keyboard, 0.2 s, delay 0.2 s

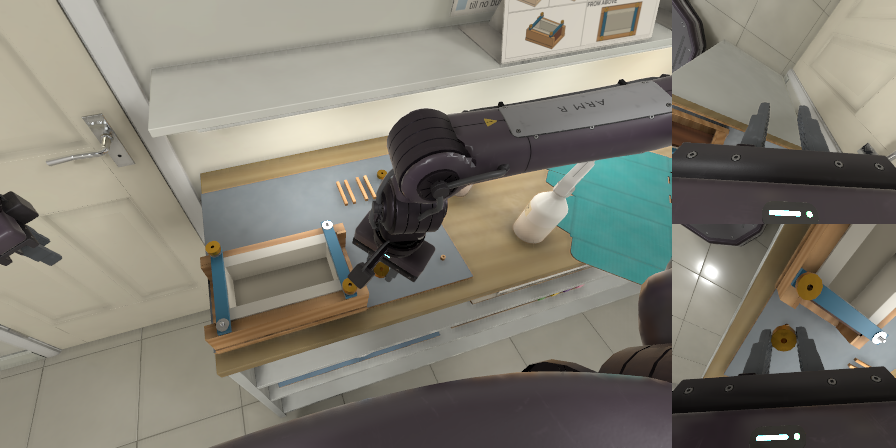R 81 510 274, -5 99 12, -82 -11 56, 27. L -476 458 281, -4 99 16, -72 -14 68, 32. Base. Head -16 54. Camera 658, 0 81 59, 100 0 0

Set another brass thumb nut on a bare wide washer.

R> a44 r7 s14 q5 l1 x4 L> a1
